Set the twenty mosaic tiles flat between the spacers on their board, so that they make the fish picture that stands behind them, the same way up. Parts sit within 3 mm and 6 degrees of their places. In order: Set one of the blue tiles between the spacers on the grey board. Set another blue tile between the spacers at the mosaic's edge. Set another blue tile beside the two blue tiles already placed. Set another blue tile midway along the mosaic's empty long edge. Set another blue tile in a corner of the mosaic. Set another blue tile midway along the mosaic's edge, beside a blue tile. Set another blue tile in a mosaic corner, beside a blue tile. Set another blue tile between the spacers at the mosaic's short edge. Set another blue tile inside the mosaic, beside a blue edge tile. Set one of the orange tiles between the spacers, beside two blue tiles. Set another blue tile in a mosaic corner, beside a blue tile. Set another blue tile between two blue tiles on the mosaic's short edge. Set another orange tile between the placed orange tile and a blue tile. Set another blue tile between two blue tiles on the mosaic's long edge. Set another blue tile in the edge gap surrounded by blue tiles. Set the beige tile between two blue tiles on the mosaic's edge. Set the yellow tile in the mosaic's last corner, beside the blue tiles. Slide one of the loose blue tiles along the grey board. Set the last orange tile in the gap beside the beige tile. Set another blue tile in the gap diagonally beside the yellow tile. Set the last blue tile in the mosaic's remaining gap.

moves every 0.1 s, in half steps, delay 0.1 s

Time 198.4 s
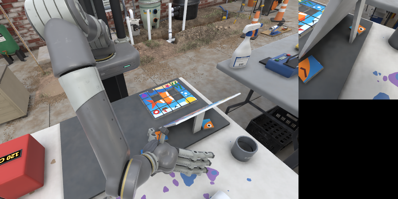C545 R518636324557555561576492436152t500380656i530619660m500618660r470618660e449525341

R472502473490516533500
R470504472489522538500
R469500474488526542500
R471502474489528547500
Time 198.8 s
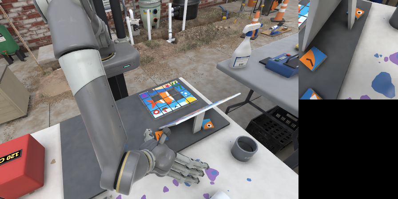C545 R512637318549571550568505427152t500380656i530619660m500618660r470618660e454516347

R475502475489530547500
R477504478487528546500
R478504480487526544500
R480504483487526544500
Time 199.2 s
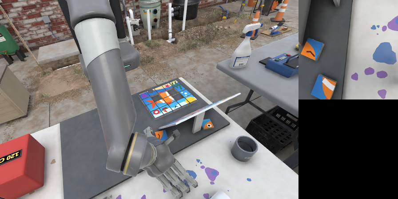C545 R505638312530589534546518413152t500380656i530619660m500618660r470618660e465508356

R482504481487528546500
R482506481487528546500
R483508484486530548500
R485506484486532548500
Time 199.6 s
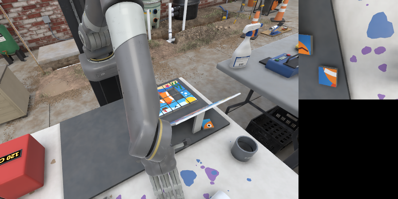C545 R500640308504597522518521404152t500380656i530619660m500618660r470618660e479507365

R490506489487532546500
R494508492487532544500e578558533
R496506499490532543500
R501504506492532541500
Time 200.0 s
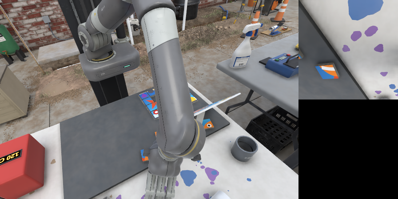C545 R497641305476596515486512402152t500380656i530619660m500618660r470618660e496517373

R505502514494530540500
R509502521495528536500
R510500525497522530500
R508498527501514523500
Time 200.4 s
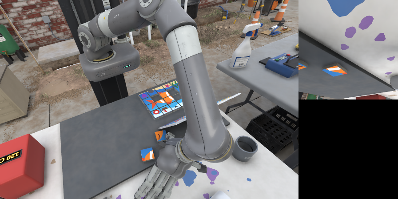C545 R498641308451585519459497409152t500380656i530619660m500618660r470618660e509533377

R504498515501506513500
R501500504501502504500
hold
hold
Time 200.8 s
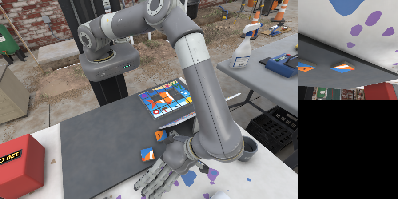C545 R498640311445580522455494411152t500380656i530619660m500618660r470618660e510536378

R500510500
R500520502
R500518500
R498510500
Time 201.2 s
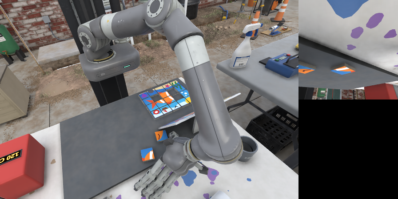C545 R498642311445580522455494411152t500380656i530619660m500618660r470618660e510537377

R494504499
R490502498
R490500500
R489498503
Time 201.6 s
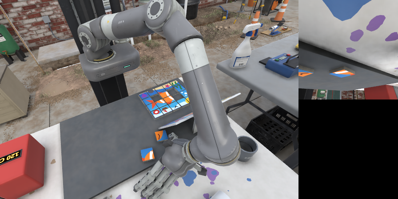C545 R497644311445580522455494411152t500380656i530619660m500618660r470618660e510538377

R484500506
R480500507
R478500507
R475500508
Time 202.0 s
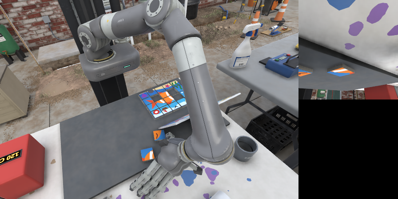C545 R493644312445581522455494411152t500380656i530619660m500618660r470618660e510535378

R475500510
R475500510
R477500509
R482500506
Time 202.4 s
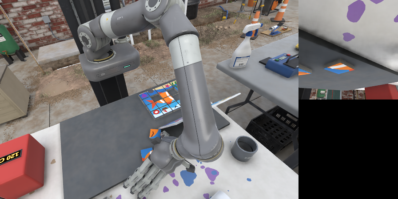C545 R488644314445581522455494411152t500380656i530619660m500618660r470618660e509532379

R489500503
R493500502
R500500502
R504498501
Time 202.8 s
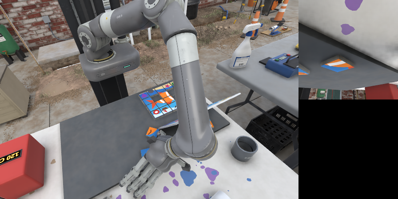C545 R486644315445581522455494411152t500380656i530619660m500618660r470618660e509531379

R504488499
R503474495
R504456484
R503448478
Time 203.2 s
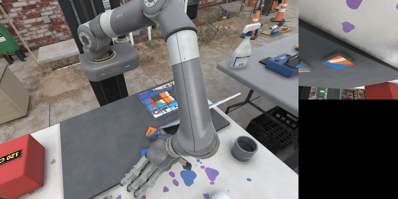C545 R486641315445581522455494411152t500380656i530619660m500618660r470618660e509530380

R502466484
R499490494
hold
hold
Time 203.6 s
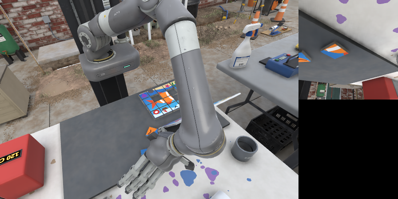C545 R487634311445581522455494411152t500380656i530619660m500618660r470618660e507527379

R488498491500494502500
R480496483500488502500
R490486491499486498500
R505478505499488496500
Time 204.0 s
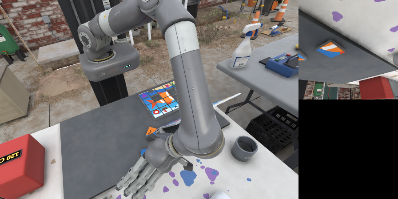C545 R485633309443580520459494409152t500380656i530619660m500618660r470618660e507527379

R508484508
hold
R498502500500500500500
hold
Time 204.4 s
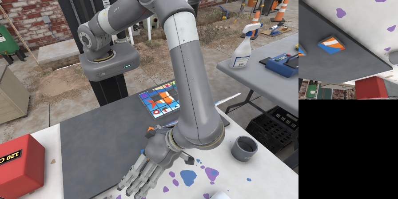C545 R486630310444581516464494407152t500380656i530619660m500618660r470618660e507523381

hold
hold
Rt500504504i500501500m500497503r500502499
R500500500t500512510i500502499m500488509r500504498
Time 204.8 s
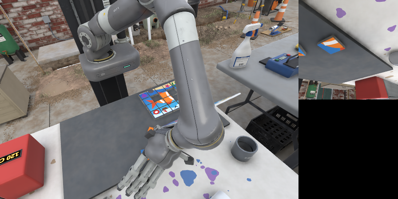C545 R486631310444581516464494407152t500380656i530619660m500618660r470618660e507523382

Rt500521517i500504499m500478515r500502500
Rt500524517i500500501m500476515r500504498
Ri500502499r500503498
Ri500501499
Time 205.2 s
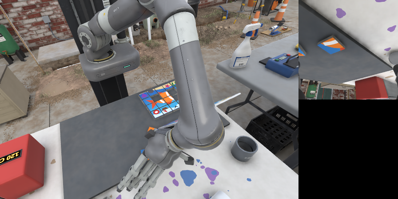C545 R486631310444581516464494407152t500396670i530624658m500599674r470622659e507523381

Ri500503497
Ri500505496
R498500500500498498500t500505500m500495500e503502503
R492498500503492495500t500512500m500488500
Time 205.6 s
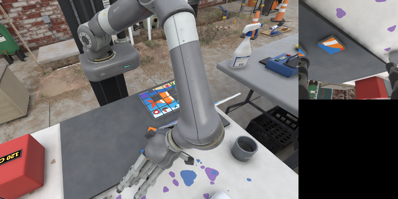C545 R486631310444582516464494407152t500408676i530621660m500591678r470624657e507523382

R483498502508484492500t500511500m500489500
R476496505511476488500t500510499m500490499
R472496506514468485500t500508499m500490499
R468494507518462484500t500507500m500489500
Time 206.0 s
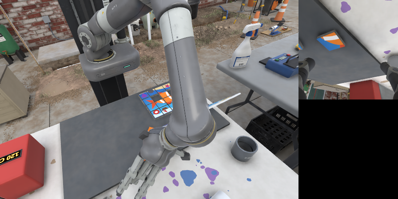C545 R482630310447584514476501403135t500420676i530623659m500577678r470624657e504518382

R468494507520458484500t500506500m500488500
R469496507520456486500t500507500m500488500
R473498510519456488500t500507500m500488500
R475498510518456492500t500508500m500488500
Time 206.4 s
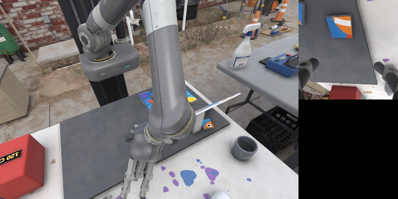C545 R475630312454588511513519403109t500429676i530623659m500561678r470624657e494506381

R479498509518458492500t500508500m500488500
R483498512518458494500t500509500m500488496
R483498512516456494500t500509499m500488490
R484498515516452494500t500510499m500487484
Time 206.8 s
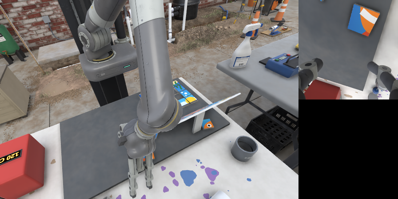C545 R470629314456589509542529414089t500436676i530623659m500548677r470624657e489502381

R484500517516450492500t500510500m500495493
R485500519514448491500t500510500m500497493
R487498519514448493500t500512493m500499497
R489498520514448493500t500512489
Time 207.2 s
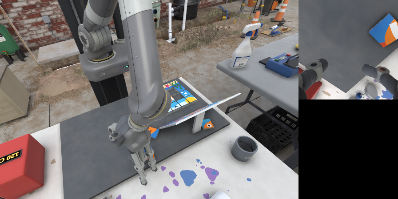C545 R467629318460591502576535446064t500448676i530623659m500536663r470624657e480493383

R491500518514450491500t500512485
R489500520514450491500t500509495i500501499m500494498r500499502
R491500520513448491500t500499500i500502498m500500499r500501500
R493500521513448491500t500500497m500501500
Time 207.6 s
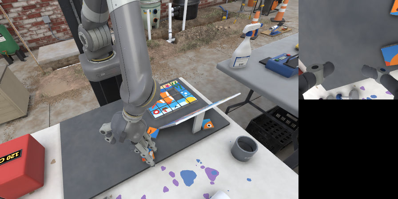C545 R465629322465594497592534479049t500462663i530623659m500534661r470624657e473488384

R495500521514448491500t500500495i500503497
R497500522516448492500
R501502523516448492500
R505504524514450491500i500504496
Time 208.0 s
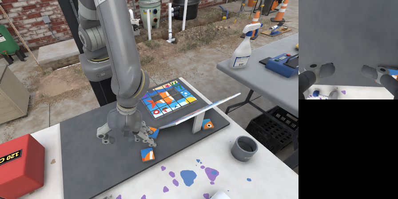C545 R464629327473596495594527522049t500463659i530622660m500535661r470624657e464483386

R511504523513452491500
R517506525513454491500
R525510525513456491500
R537514525511456488500
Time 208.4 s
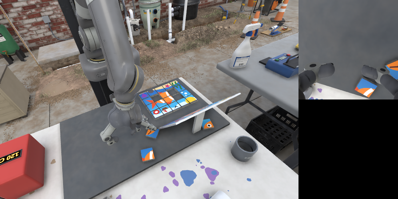C545 R467631332481598496579517559049t500463659i530622659m500535661r470624658e457481386

R549516526512456486500e494502490
R561518529512458486500e500506484
R569522529510462486500
R566522526508470485500
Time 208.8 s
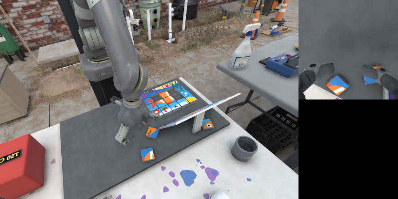C545 R478634339491600500556505583049t500463659i530622659m500535661r470624658e456482383

R558518522508478485500
R548514516505484487500
R536512511504488491500
R521506507503494495500
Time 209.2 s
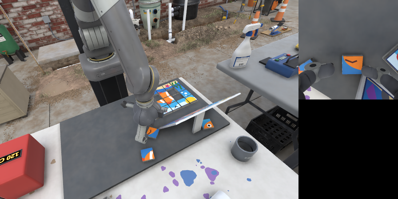C545 R492639344501600505538495593049t500463659i530622659m500535661r470624658e456485377

hold
hold
hold
R498506501
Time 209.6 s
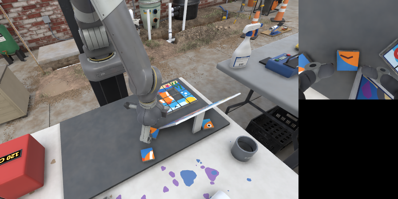C545 R494639345502600506536494593049t500463659i530622659m500535661r470624658e456486376

R498514501
R498518501
R500520502
R500518502
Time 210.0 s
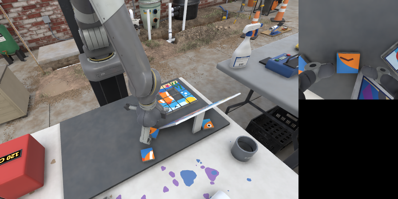C545 R493642345502600506536493593049t500463659i530622659m500535661r470624658e457487375

R500512500
hold
hold
hold
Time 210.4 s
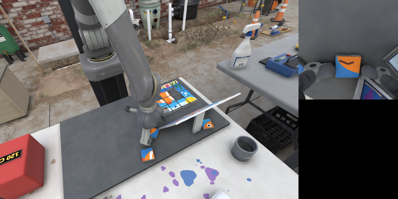C545 R493644345502600506536493593049t500463659i530622659m500535661r470624658e458488373

Rt500505499i500503497m500495499
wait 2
Ri500503497m500494499
Rt500503499m500499499
Ri500501499m500498499r500499501
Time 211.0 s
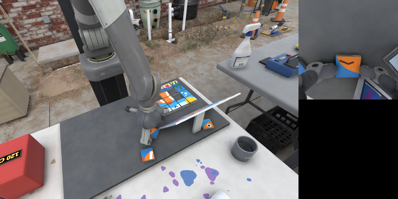C545 R493644345502600506536493593040t500467658i530621660m500529660r470624658e458488373

Ri500500499r500497502
R500500500i500499500r500496503
hold
Rr500495504
Ri500504497r500495504
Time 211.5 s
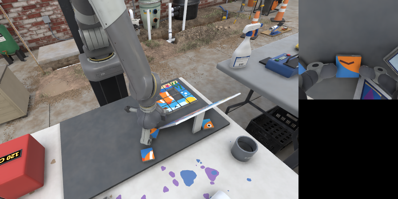C545 R493644345502600506536493593040t500467658i530615665m500530660r470620661e458488373

hold
hold
R485492492500502500500
R468482486500506500500
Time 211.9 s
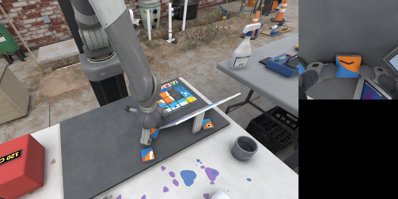C545 R493644345502600506536493593040t500467658i530618663m500530660r470616664e458488373

R460470494500518500500
R466464512500534500500
R489470538498548501500
R512482561500558502500
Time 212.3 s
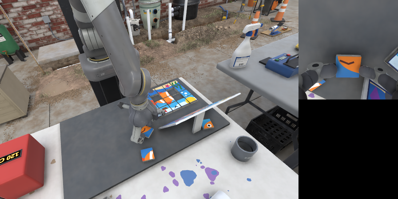C545 R486639344503600506550493587040t500467658i530619662m500530660r470615665e452484378

R528492571500564502500
R530498571500564502500
R530498571500564500500
R527498566500564500500
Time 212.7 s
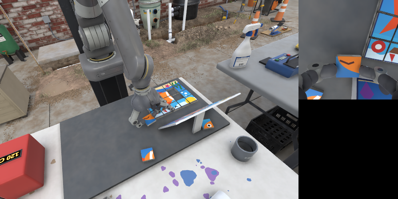C545 R490636359504600503584495554040t500467658i530619662m500530660r470615665e458479390

R524500561502564500500
R523502557502564500500
R521500550500562500500
R518498545500560500500e525496549
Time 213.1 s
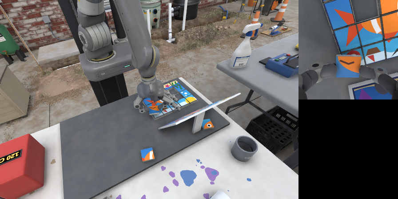C545 R497636374505600500600495500040t500467658i530619662m500530660r470615665e465476403

R517500541502558500500
R516500537500556500500
R514500534500554500500
R514500534500554500500
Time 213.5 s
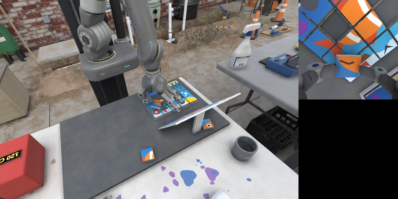C545 R500636382504600498592496461040t500467658i530619662m500530660r470615665e469476410

R515500532500558500500
R517500533500560500500
R517500533502562500500
R517500531502564500500
